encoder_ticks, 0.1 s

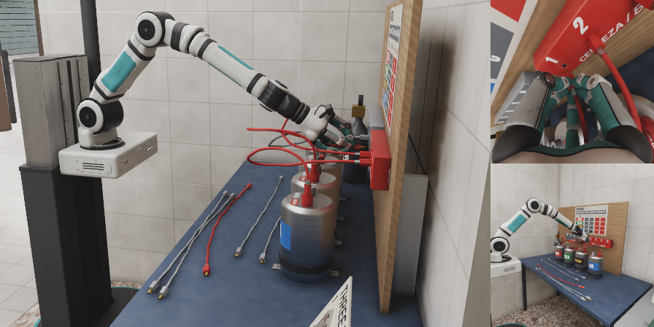R joints 10 34 86 78 17 107, 863 -73 296, 84 13 -53, -55 19 -81, 12, tips 0 -13 145, 12 -4 146, 8 12 146, -9 12 146, -13 -4 146. Torso joints 605. Base. Camera 867 -1380 635, -21 93 -29, 97 23 0
2165,2439,3024,2940,2237,3270,12,0,-13,145,12,-4,146,8,12,146,-9,12,146,-13,-4,146,605,0,0,2048

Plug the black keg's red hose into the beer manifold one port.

2166,2441,3019,2923,2241,3287,0,0,-4,139,-3,3,136,-3,-2,135,3,-3,134,4,3,135,605,0,0,2048
